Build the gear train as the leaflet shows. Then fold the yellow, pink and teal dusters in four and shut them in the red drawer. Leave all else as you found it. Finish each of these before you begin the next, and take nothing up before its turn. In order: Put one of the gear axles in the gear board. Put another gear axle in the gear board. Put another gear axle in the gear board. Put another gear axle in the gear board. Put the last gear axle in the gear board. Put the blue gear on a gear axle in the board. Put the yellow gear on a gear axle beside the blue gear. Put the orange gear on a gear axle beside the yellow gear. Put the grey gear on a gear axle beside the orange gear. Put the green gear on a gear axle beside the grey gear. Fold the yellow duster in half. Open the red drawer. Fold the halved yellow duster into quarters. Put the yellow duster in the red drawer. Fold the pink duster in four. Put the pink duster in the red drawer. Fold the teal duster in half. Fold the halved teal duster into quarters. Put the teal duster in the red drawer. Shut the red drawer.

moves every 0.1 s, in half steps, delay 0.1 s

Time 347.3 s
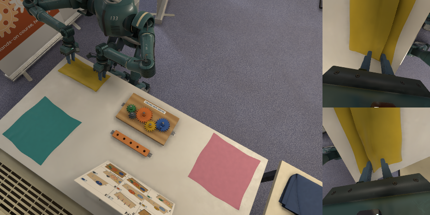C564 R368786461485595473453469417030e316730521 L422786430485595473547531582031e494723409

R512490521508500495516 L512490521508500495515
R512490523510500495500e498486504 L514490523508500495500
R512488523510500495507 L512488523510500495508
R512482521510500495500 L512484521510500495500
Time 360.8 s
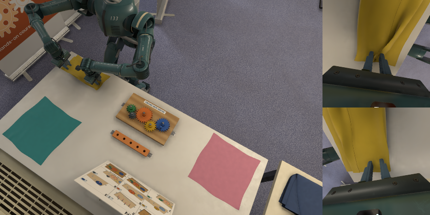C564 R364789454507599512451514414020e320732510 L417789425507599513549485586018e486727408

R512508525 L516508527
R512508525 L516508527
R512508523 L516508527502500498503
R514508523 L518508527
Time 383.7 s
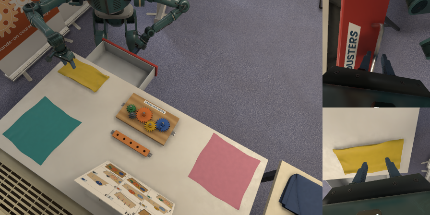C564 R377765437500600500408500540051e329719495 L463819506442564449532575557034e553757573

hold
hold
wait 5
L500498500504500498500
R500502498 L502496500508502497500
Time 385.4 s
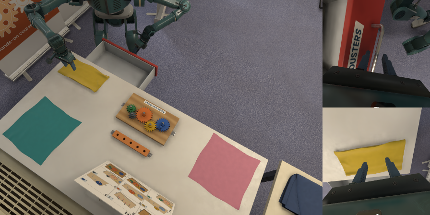C564 R378766435500600500409500542051e331719494 L466814508447581474542551575035e555753565

R503506492500502500500 L502464500531502484500
R503506492500502500500 L502462498531502482500
R503508492500502500500 L502460498527500482500
R503508492500504500500 L502456498523500482500
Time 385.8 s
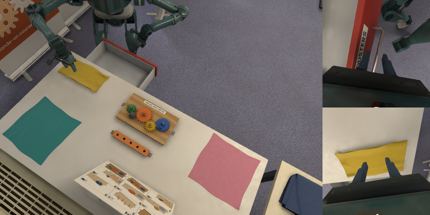C564 R378767434500600500410500543051e332720493 L467807507457590494547528583035e552758556

R503506492 L498452496518500481500
R503506492500502500500 L496448494514500481500
R503506492500502500500 L495448492510502481500
R503508492 L491452489505506482503
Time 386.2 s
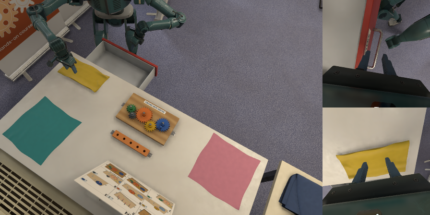C564 R379769432500600500411500545051e334720492 L466796506469595505549512586035e546762543

R505506492500502500500 L481460484499514484500
R505506492500504500500 L472470478493522487503e457492428
R503506492 L464476473491528489500e463480431
R503506492500502500500 L462478471489530491503e463468435
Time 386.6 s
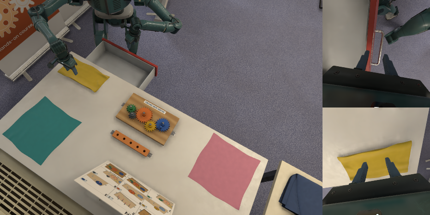C564 R380770430500600500412500547051e336721491 L462788502480598506560507579040e538762528

R502506494500502500500 L462478469487532491500e463464439
R502508494 L462478469487532491500e462460443
R502508494500502500500 L460476469489534493500e462456447
R502508494 L460476469489534493505e464454453
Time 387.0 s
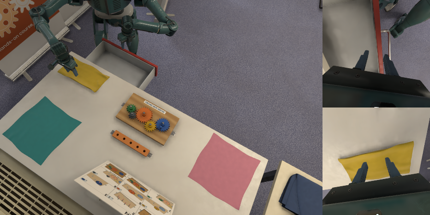C564 R380772429500600500412500548051e337722491 L454784496488599501578509563043e530754515

R502508496 L460478469487532493500e461450457
R502508498500502500500 L460478469487532491500e463452461
R502510498 L458480467489532493500e457460465
R502510498 L455482464489534493500e454460466
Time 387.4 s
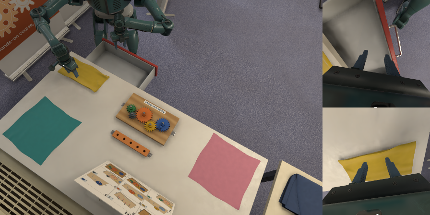C564 R381773428500600500413500549051e338722490 L446779489494600495591508541048e522744505

R502510500 L451488462490534495500e454458470
R502508500 L445490458490534497500e454470474
R502508500 L443494453492534497500
R504512500 L441496453492536497500
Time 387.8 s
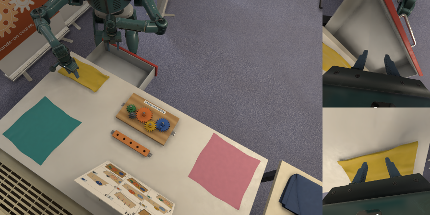C564 R381775428500600500413500549051e339723490 L435776480495599489598507517048e512736498

R502512500 L441496453494536498500
R502510500 L441496453494536500500
R502510500 L442496451492534499500
R502510502 L440496451492534499500
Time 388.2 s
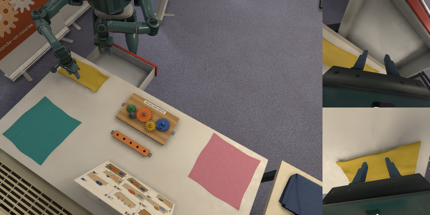C564 R382778428500600500413500549051e339724490 L423776470494599487599505490048e500734494

R502510502 L439496453492536497500
R502510500 L441496453492534497500
R502510500 L443498455492532499500
R502510500 L449504460494528500500
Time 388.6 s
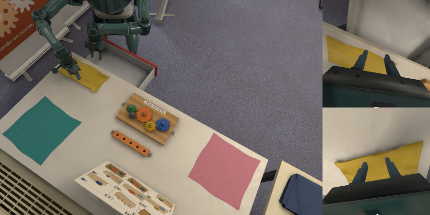C564 R382780429500600500413500549051e339725490 L410775460492598484594502466048e487732492

R502508500 L456514469496520500500
R502508500 L462520475498512500500
R502506500 L467526479498508500500
R502504500 L473526484498506500500
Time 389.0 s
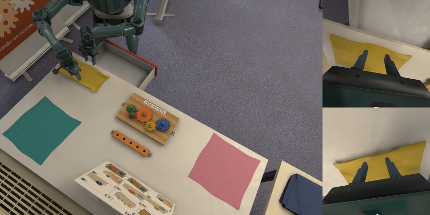C564 R383782429500600500413500549051e339726490 L401778453490598483588501453048e476732492

R502502500 L481520488498504500500
R500502500 L487512491
L492506495
hold
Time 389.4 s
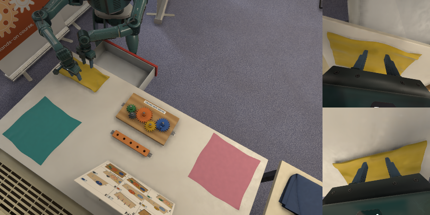C564 R383782429500600500413500549051e339726490 L398782451490598483587500451048e471733492

R500500500
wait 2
R500506500 L502504500
R500512500 L504512500
R500520502 L506520500
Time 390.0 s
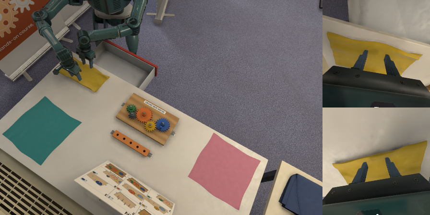C564 R383783429500600500413500549051e339727490 L398782451490598483587500451048e471734492

R500524502 L506522500
R500524500 L504520500
R500520500 L502518500
R500514500 L502514500
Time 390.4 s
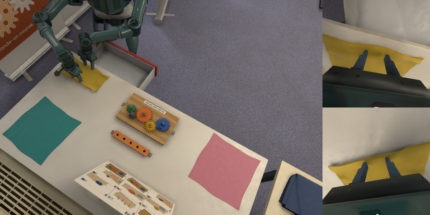C564 R383787429500600500413500549051e339729490 L399786451490598483587500451048e472736492

R500512500498500500497 L502512500
R500510500498500500508 L500508500
R500506500500500500500 L500506500
hold
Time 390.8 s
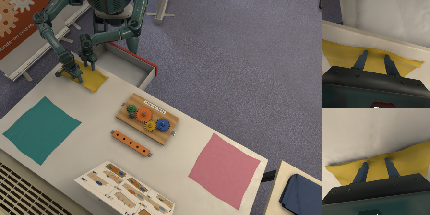C564 R383789429500600499413501549049e338730490 L399789451490598483587500451048e472737492

R498506500
hold
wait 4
R500506500500500500495 L498502500500500500497
hold
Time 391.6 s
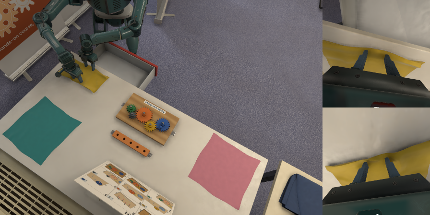C564 R383789429500600499413501549049e338730490 L399789451490598482587500451047e472737492

hold
hold
R498504500502500500496 L500502498500500500495
hold
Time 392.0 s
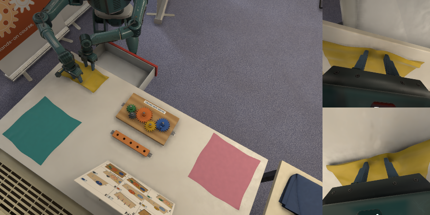C564 R383790429500600499413501549041e338730490 L399789451490598482587500451041e472737492

R500504500
L500502500
R500504500500500500496 L500502500500500500496
hold
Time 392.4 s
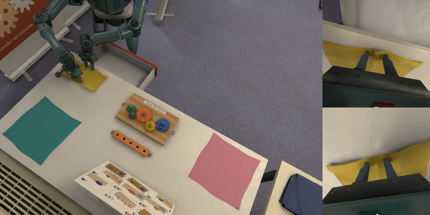C564 R383790429500600500413500549037e339730490 L399789451490598482587500451037e472737492

hold
hold
R500504500500500500495 L500502500500500500496
hold
hold
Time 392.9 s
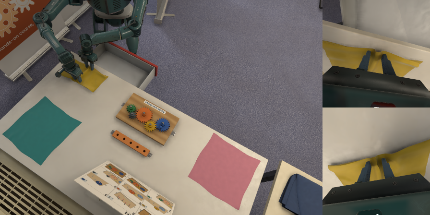C564 R383790429500600499413500549032e339730490 L399789451490598482587500451032e472737492

hold
R498504500502500500497 L500502498502500500495
R498504500502500500497
R500506500
L500502500
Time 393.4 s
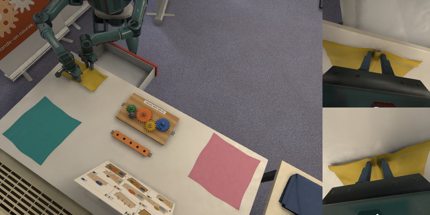C564 R383789429500600500413500549029e339730490 L399789451490598483587500451027e472737492

R500506500500500500494 L500502500500500500497
hold
hold
hold
R498506502500500500497 L500502500500500500495
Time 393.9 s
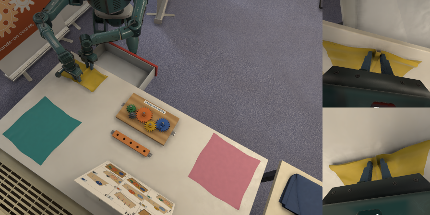C564 R383790429500600500413500549023e339730490 L399789451490598483587500451024e472737492

hold
hold
hold
R500504500502500500495 L500502498500500500496
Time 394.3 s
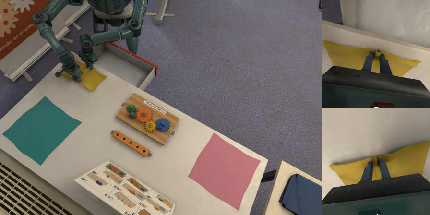C564 R383790429500600499413501549021e338730490 L399789451490598483587500451020e472737492

hold
hold
hold
R498506500500500500496 L500502500500500500495
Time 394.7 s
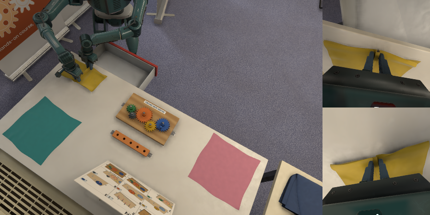C564 R383790429500600500413500549016e338730490 L399789451490598483587500451016e472737492

hold
hold
hold
R498506502502502500494 L500502500500500500494
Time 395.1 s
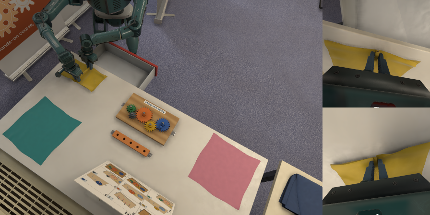C564 R383790429500600499413501549013e338730490 L399789451490598483587500451012e472737492

R498506502502502500494 L500502500500500500494
R500506500502500500495 L500502498500500500495
R500506500502500500495 L500502498500500498495
L500502498500500498495
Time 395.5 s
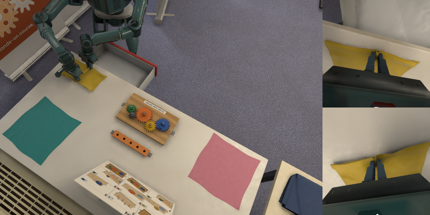C564 R383789429500600500413500549008e338730490 L399789451490598483587500451010e472737492

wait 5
R498502500 L500500500
R498498500 L500496500
R500492500 L500488500
R500484500 L498482500
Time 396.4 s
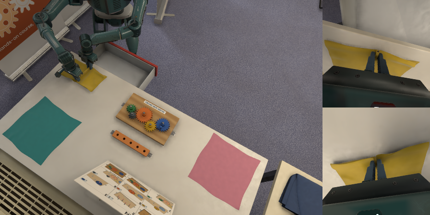C564 R383789429500600500413500549007e339730490 L399789451491598483587500451010e472737492

R500476500 L498476500
R500472500 L500472500
R500466500 L500466500
R500464500 L500464500
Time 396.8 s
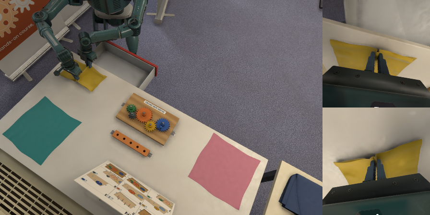C564 R383785429500600500413500549006e338728490 L399784451491598483587500451010e472734492

R500458500 L500460500
R502454500 L500454500
R502450500 L500450502
R500450500 L500448502
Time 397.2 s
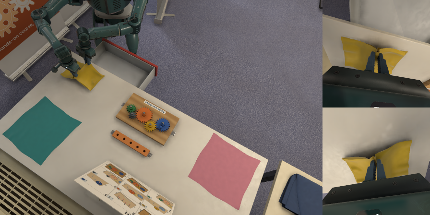C564 R383776429500600500413500550006e339724490 L399775451491598483587500451010e471730492

R500450502 L500450500
R500448500 L500450500
R500448500 L500450500500502500500
R500450500 L500450500
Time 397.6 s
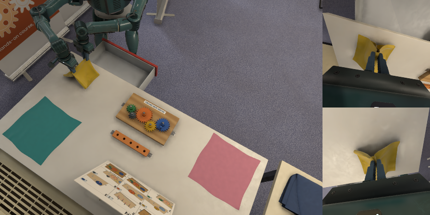C564 R383765429500600500413500550006e340719490 L399765451491598483587500451010e471724492

R500456500 L500454500
R500462500 L500460500
R500472500 L500474500
R500482500 L500484500
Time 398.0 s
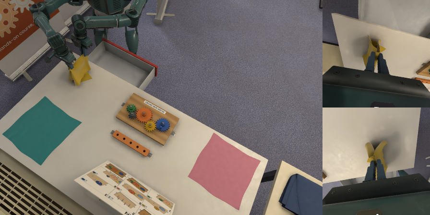C564 R383756429500600500413500550006e342715490 L399755451490598483587500450010e469718493

L500492500
R500498500
hold
hold
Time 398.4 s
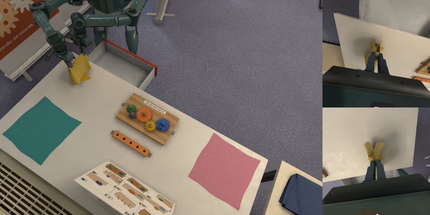C564 R383754429500600500413500550006e342713490 L399753451490598483587500451010e469717494

hold
hold
hold
hold
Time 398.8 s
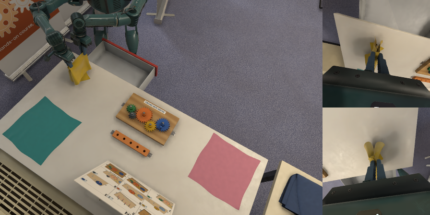C564 R383753429500600500413500550006e342713490 L399753451490598483587500451010e469717493

hold
hold
hold
hold
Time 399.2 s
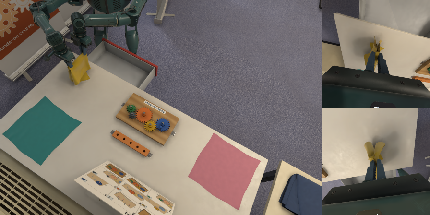C564 R383753429500600500413500550006e342713490 L399753451490598483587500451010e469717493

hold
hold
hold
hold
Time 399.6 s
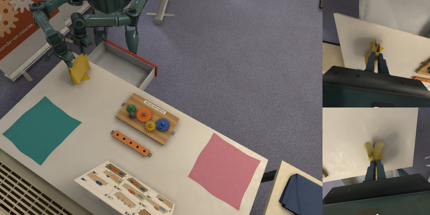C564 R383753429500600500413500550006e342713490 L399753451490598483587500451010e469717493

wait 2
R502496500498498502500 L500498500498500502500
R502490500494498504500 L500496500494500504500
R502482500490500505500 L502492498489500507500
R500474500487500507500 L502490498485500509500e528506496
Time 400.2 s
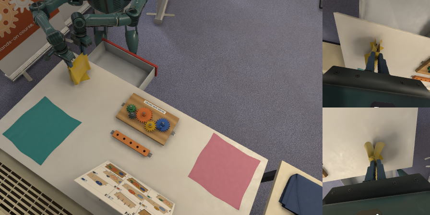C564 R383753429499600498413500549006e342713491 L399752451489598481587500450010e470717493

R502468500485500509500 L502488498483500511500e534508497
R504464500483500511500 L502486498481500513500e538506497
R504462498481500511500 L504484494479498512500e536506497
R504464498481500511500 L504484494477500512500e538504499
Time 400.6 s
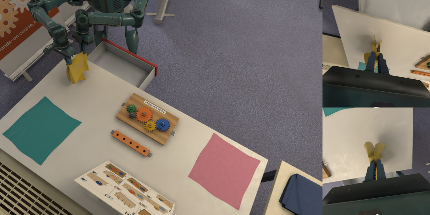C564 R384746429493599488413500549006e341709492 L399750451482593469587500450010e477718493

R506464498481500511500 L503484492477500514500
R508462497481502511500 L505482488477500514500
R510462497481500511500 L505482486477500512500
R508462497481500511500 L507482487477500512500
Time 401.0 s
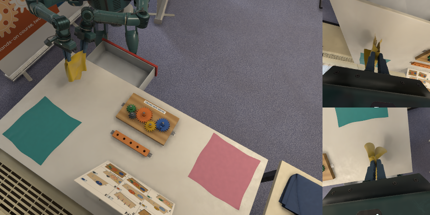C564 R385738428485595474413500549006e341705494 L400746449474585454587500451010e485719493

R510462497481500511500 L507482487477500514500
R512462495481500511500 L507482485479500514500
R515466493481500511500 L508486481477500512500
R513468493481500511500e516474505 L510490479477500512500
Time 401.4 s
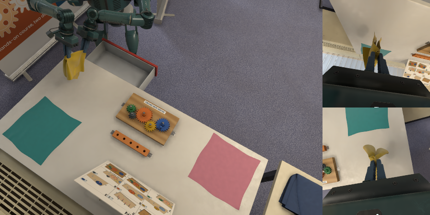C564 R387730428478590461413500549006e342700495 L401742446466573441587500451010e491720493

R515472493481500513500 L510498479477500514500
R519478493479500512500 L512506477477500514500
R521488490477500512500 L512512475477500512500
R523492488477500512500 L512514475479500512500
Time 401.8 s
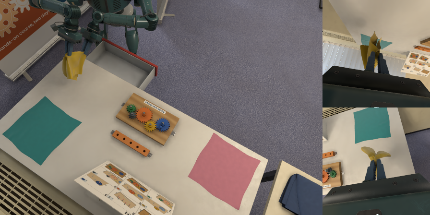C564 R390725426471581449413500549006e345696496 L404742441460558429587500451010e498725494

R525496488477500514500 L514512473477498514500
R525498490477500514500 L514512473477498514500
R523498490479500512500 L514512475481500513500
R521498490483500509500 L512510479483500509500
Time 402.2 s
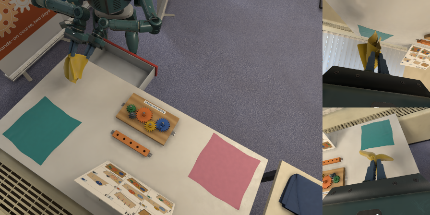C564 R395724424464568436413500549006e350695496 L406744436456542421587500451010e503732495

R517498491487500507500 L509506485487500507500
R510500495492500505500 L505504490492500503500
R504500498
R502500500
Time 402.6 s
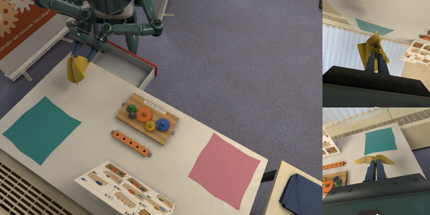C564 R399723422460559430413500549006e353694495 L408746433453532418587500451010e506738496

hold
hold
hold
hold
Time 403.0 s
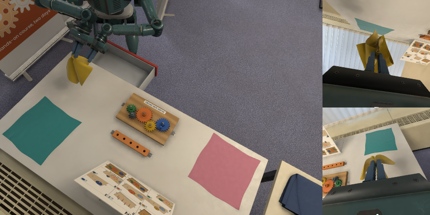C564 R399723422460559429413500549006e354694495 L408746432453532417587500451010e506738496

hold
hold
hold
hold
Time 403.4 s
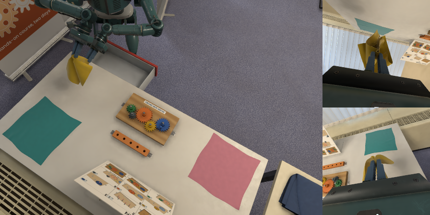C564 R399723422460559429413500549006e354694495 L408746432453532417587500451010e506738496

hold
hold
hold
hold
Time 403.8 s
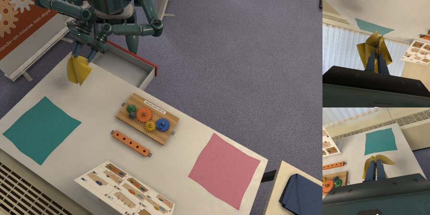C564 R399723422460559429413500549006e354694495 L408746433453532417587500451010e506738496

hold
hold
hold
hold
